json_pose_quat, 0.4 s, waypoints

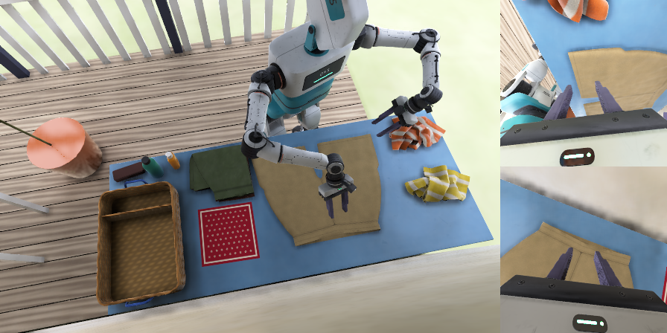R 632 -237 143, 53 -7 -84, -13 -99 0, 53. L 417 167 142, -18 -44 -88, 93 -38 0, 57. Base. Camera 673 -656 1296, -33 17 -93, 52 85 -3
{"right": {"position": [0.632, -0.237, 0.143], "rotation": [0.019, 0.958, -0.061, 0.280], "gripper": 0.053}, "left": {"position": [0.417, 0.167, 0.142], "rotation": [0.136, 0.804, 0.542, -0.203], "gripper": 0.057}, "base": [0.000, 0.000, 0.000]}

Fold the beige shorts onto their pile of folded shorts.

{"right": {"position": [0.723, -0.114, 0.108], "rotation": [0.006, 0.946, -0.022, 0.322]}, "left": {"position": [0.419, 0.170, 0.105]}}
